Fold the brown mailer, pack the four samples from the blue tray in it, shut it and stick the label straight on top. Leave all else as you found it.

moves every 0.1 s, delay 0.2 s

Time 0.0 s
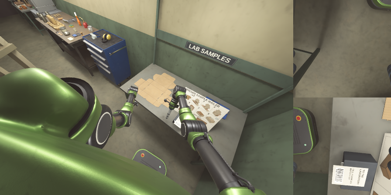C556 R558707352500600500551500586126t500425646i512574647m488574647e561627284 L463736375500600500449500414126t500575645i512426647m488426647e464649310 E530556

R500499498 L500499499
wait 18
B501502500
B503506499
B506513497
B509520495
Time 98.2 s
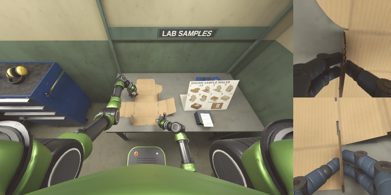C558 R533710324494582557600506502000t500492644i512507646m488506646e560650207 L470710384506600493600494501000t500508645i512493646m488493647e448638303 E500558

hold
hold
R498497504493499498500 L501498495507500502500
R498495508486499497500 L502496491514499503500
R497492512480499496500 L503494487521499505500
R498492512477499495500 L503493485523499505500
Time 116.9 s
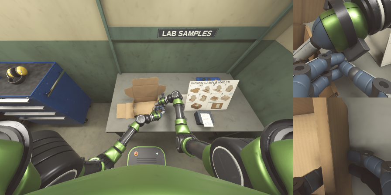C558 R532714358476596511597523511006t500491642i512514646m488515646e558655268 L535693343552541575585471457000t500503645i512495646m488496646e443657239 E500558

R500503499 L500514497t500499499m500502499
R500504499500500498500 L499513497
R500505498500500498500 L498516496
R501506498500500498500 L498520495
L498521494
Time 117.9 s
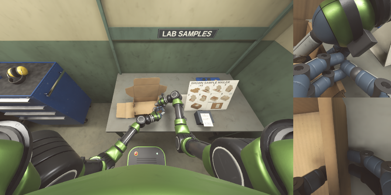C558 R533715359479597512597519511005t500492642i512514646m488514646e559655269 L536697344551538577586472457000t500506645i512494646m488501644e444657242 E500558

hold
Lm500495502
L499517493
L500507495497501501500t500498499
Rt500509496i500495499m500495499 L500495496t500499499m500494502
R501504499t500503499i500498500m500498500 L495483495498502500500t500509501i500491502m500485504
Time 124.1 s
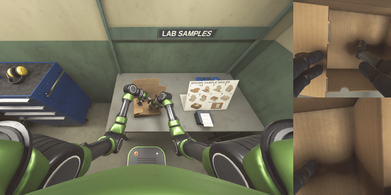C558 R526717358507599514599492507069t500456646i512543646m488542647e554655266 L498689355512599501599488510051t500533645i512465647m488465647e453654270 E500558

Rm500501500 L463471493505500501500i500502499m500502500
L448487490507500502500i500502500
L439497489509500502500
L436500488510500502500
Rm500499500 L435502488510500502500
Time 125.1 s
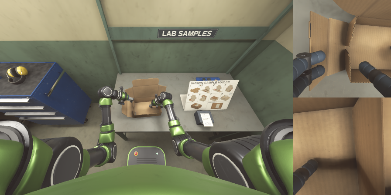C558 R526717358507599514599492507070t500456646i512543646m488544646e554655266 L460677349510597522599488507048t500533645i512468647m488468647e446657257 E500558

L436512492512500502500
Rt500495500 L447511493510500502500
L466507496
L485503498
hold
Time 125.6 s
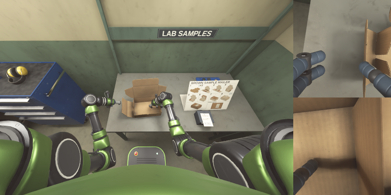C558 R526717358507599514599492507070t500456646i512543646m488543647e554655267 L435681346509592537599489505048t500533645i512468647m488468647e445657250 E500558

hold
hold
Rm500499499 L501521500494500498500
L504541500489501495500
L513547502485501493500
L524537503485501494500
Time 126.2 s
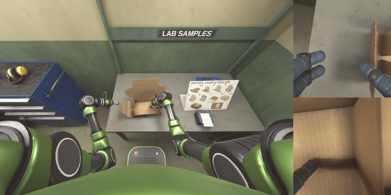C558 R526717358507599514599492507070t500456645i512543646m488543647e554655267 L433682346508592537599489505048t500533645i512468647m488468647e445657249 E500558

L537519505487501495500
L546505505489501497500
L551492505493500498500
Rm500500501 L553485505
L554486504499500499500
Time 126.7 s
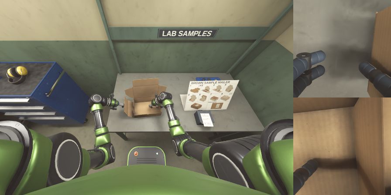C558 R526717358507599514599492507070t500456645i512543646m488543646e554655266 L443696347516597518598483506048t500533645i512468647m488468647e444657255 E500558

Rt500495501 L553492504t500501500
L552499504
L550505504
Rm500498500 L541513504500500497500
L530520503501501495500t500497500i500504500m500504500
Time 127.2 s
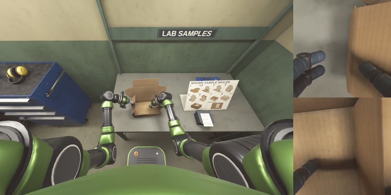C558 R526717358507599514599492507070t500456645i512543646m488544647e554655266 L465692349516598515598483507047t500533645i512468647m488468647e446657255 E500558

L518523502501501494500t500496500i500505500m500505500
L510523501t500496500i500505500m500505500
L505519501500500499500t500496501i500505500m500505500
L502516501500499502500t500498500i500502500m500502500
L501513502500499504500t500495499i500505499m500505499
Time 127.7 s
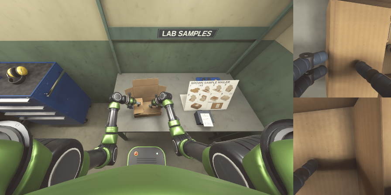C558 R526717358507599514599492507070t500456646i512543646m488543647e554655266 L477699350521596516597478506038t500527645i512472647m488472647e447657255 E500558

L501514503500499505500t500493498i500507498m500507498
L500515503500500505500t500493498i500508498m500508498
L499516503500500504500t500497499i500505499m500505499
L499517504500500503500t500498500i500505500m500505500
L498517504500499503500
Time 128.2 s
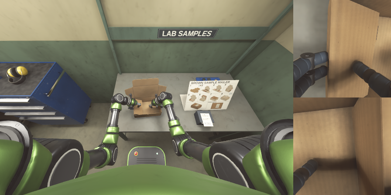C558 R526717358507599514599492507070t500456646i512543646m488543647e554655267 L477704351517597515598482507032t500523644i512474646m488474646e447657256 E500558

L498518504
Rt500494500 L498518503500500502500t500498500i500505499m500505499
L499518503500500502500t500495499i500506499m500506499
L498517502t500494499i500507499m500506499
L497512501500500499500t500493498i500507499m500507499
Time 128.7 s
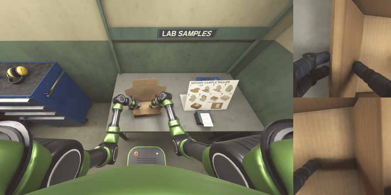C558 R526717358507599514599492507070t500456646i512543646m488543647e554655267 L476710352513598515599486508030t500522644i512476646m488476646e447657257 E500558

L494507501500500497500t500493498i500508498m500508498
L493503500500501495500t500494498i500508498m500508498
L491502500501501494500t500492498i500508498m500508498
L492502500501501494500t500490497
L493501500501501495500t500488497
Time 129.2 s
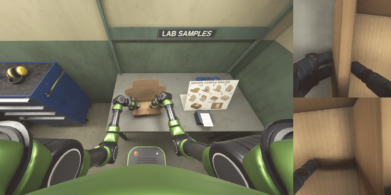C558 R526717358507599514599492507071t500455645i512543646m488543647e553655267 L475714353515598515598484507022t500519644i512480645m488480645e447657257 E500558

Rt500497501 L496501500500501495500t500487496
Rm500499499 L497500500500500496500t500486495i500506499m500505499
Rt500498501m500500499 L497500500500500494500t500485494m500506498
Rt500498501 L496499500501501493500i500507498m500507498
Rt500499501m500501500 L496498500501501491500t500484494i500508498
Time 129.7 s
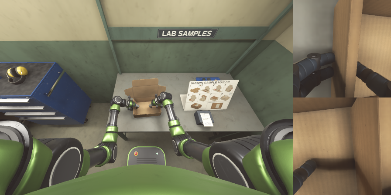C558 R525717358507599514599492507071t500454645i512543646m488542647e554655266 L474714353522596516597476506021t500520644i512482645m488482645e446657257 E500558

L496498500501501491500t500482493i500509498m500509498
Lt500481492i500509497
Rt500500501 L498498500501501496500t500480491i500510497m500510497
Lt500479491i500511497m500510497
Lt500479491i500512497m500511497
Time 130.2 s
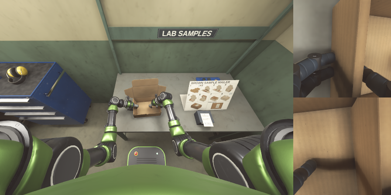C558 R525717358507599514599492507071t500454646i512543646m488542646e554655266 L473714353532593516594467505019t500520644i512483645m488483645e446657257 E500558

Rt500500501 Lt500480491i500513496m500512496
Rt500501500 Lt500481491i500513495m500513496
Li500514495m500514495
hold
hold
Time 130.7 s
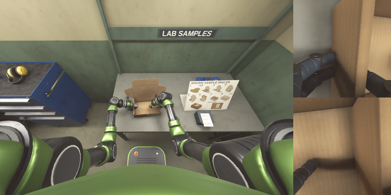C558 R525717358506599515600492507071t500455646i512543646m488543646e554655266 L473714353533593517594466504011t500513643i512485645m488485645e446657257 E500558

Lt500487494i500514495m500514495
R502503498t500498501i500502501m500503501 L501498499500500500500
R504484498500499497500i500502500 L501498499500500501500t500490496i500512496m500512496
R506461499t500504500i500495500m500500501 L501498499500500502500t500491496i500511496m500510496
R505440500501498498500t500504500i500495500m500501500 L501499499499500504500t500491496i500509497m500509497
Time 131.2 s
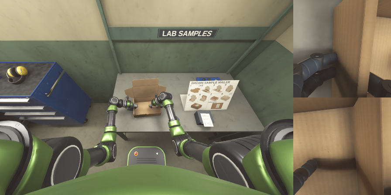C558 R526717358507599515599492506071t500455645i512543646m488543646e554655266 L473714353533593517594466504007t500510642i512486645m488486645e446657257 E500558

R501433498502498501500i500495500 L501500498499499504500t500491496i500508497m500508497
R491446491507497505500t500505500i500495500 L501500498500499504500i500509497
R481463485512496510500t500505500i500495500 L501500499500499504500t500491497m500508498
R473477480516495514500i500495500 L501500499500499504500
R470482478518495516500t500505500i500495500 L501500499500500504500i500508497
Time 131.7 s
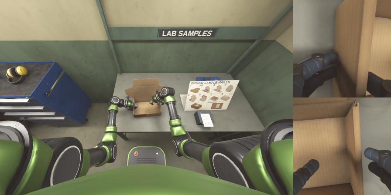C558 R526697357506598517599492509067t500458646i512539647m488545647e554655265 L473714352529594516595470505007t500511642i512487645m488487645e446657256 E500558

R469483478519495517500t500505500i500495500 L501500499500500504500i500509497m500509497
R469485478519495517500t500505500i500495500 L500500499500500504500
R468488479519494517500t500506500i500495500
R466492480519492516500t500506500i500495500
R463496482519491516500t500506500i500495500
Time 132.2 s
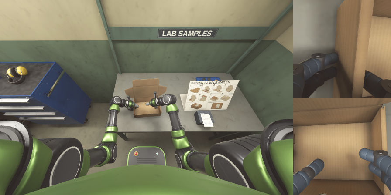C558 R515690351487592538599508515057t500465646i512532647m488546647e557657247 L473714352524596516597475505006t500510643i512487645m488487645e446657256 E500558

R461500483519489515500t500506500i500495500
R460503484519488514500t500506500i500495500
R459505484519488514500t500506500i500495500
R459506484519488514500t500506500i500495500
R459506484518488514500t500506500i500495500
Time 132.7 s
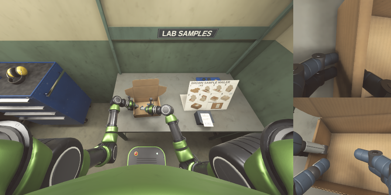C558 R498687343461572558592523533044t500475646i512525647m488546647e560657234 L473714352522596516597477506006t500510643i512488645m488487645e447657257 E500558

R460506486518489513500t500506500i500495500
R461507487516490512500t500506500i500495500
R464511491511493509500t500506500i500495500
R469513495506495505500t500506500i500495500
R478510498t500506500i500495500
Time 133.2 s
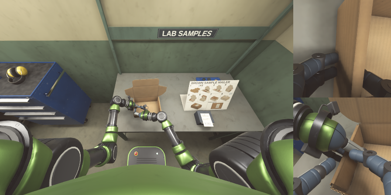C558 R483689339442549565581528551033t500482646i512518647m488546647e563657233 L473714353522596516597477506006t500510643i512488645m488487645e447657257 E500558

Rt500506500i500495500
R496502499t500506500i500495500
Ri500494500
Ri500494500
Rt500502499i500499499
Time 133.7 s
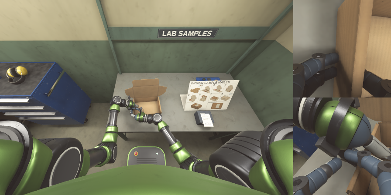C558 R473693337436541565576529558021t500491646i512512647m488546647e562657236 L473714352522596516597477506006t500510643i512488645m488487645e447657256 E500558

Rt500507497i500496498m500494500
Rt500501500i500497500m500497500
R500499499t500499500m500495499
Rm500495500
Rm500495500
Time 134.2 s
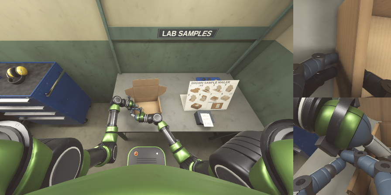C558 R473693337436541565576529558011t500497645i512506646m488543647e562657237 L473714352522596516597477506006t500510643i512488645m488487645e447657257 E500558

Rm500495500
Rm500495500
Rm500495500
Rm500495500
Rm500495500
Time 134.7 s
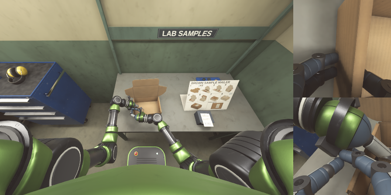C558 R473693337436541565576529558009t500494645i512504647m488536647e562657237 L473714352522596516597477506006t500510643i512488645m488487645e447657257 E500558

Rm500495500
Rm500495500
Rm500495500
R500502499500501500500m500495500
R500507499m500495500
